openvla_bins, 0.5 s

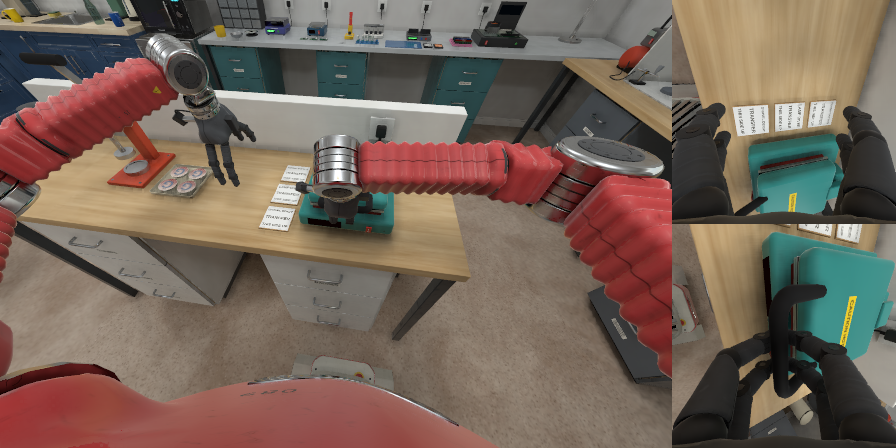R 21 -40 559, 8 16 98, 13 -98 15, 0, tips 19 -10 148, 18 2 144, -18 4 145, -18 -7 147. L -262 -176 607, 4 41 91, 15 -91 40, 126, tips 18 75 147, 18 -74 146, -18 -74 147, -18 74 146. Camera 554, 0 -62 -78

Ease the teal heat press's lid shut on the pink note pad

128 137 136 128 128 128 1 128 116 133 128 139 132 128 140 133 128 115 134 128 128 128 128 128 128 255 128 128 128 128 128 128 128 128 128 128 128 128
